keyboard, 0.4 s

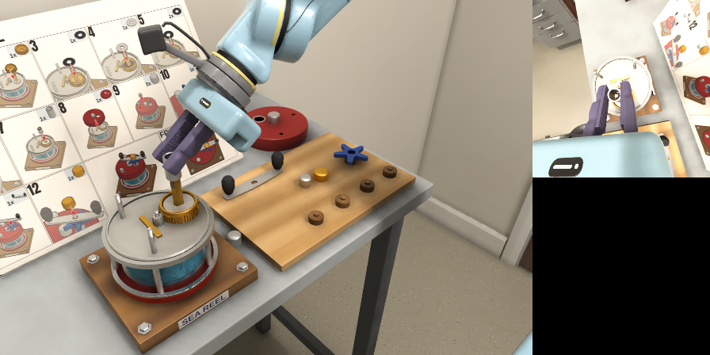R -114 279 426, -64 62 -45, -58 0 82, 17. Camera 449, -1 59 81, 100 1 0

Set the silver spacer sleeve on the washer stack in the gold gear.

> f10 x17
